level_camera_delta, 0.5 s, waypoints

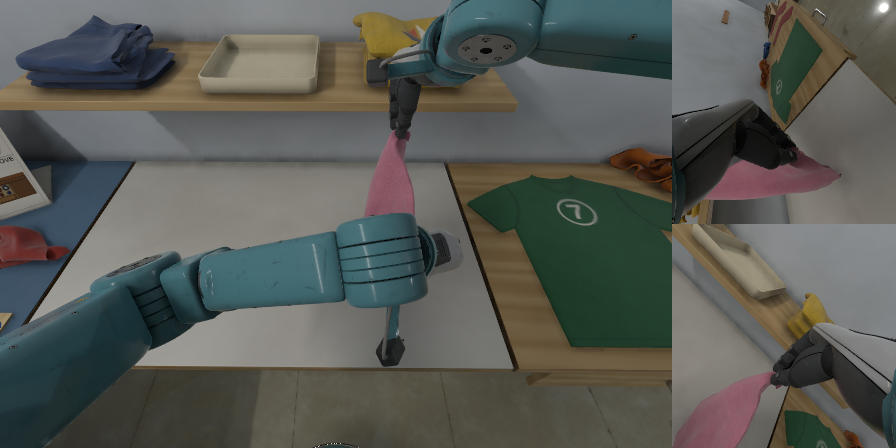R 92 249 402, -1 99 13, -10 -13 99, 0, tips 14 37 126, 19 53 126, 4 51 127. L 109 388 254, -16 87 47, -95 0 -32, 0, tips 13 -36 125, 20 -47 125, 5 -49 125. Base. Head 0 50. Camera 606, 0 76 65, 100 0 0

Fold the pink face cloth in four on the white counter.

R506512498499477500499t504527490i500486494m501490495 L502488482492506498501t505476491i500513494m500508496 B501500500 E500499
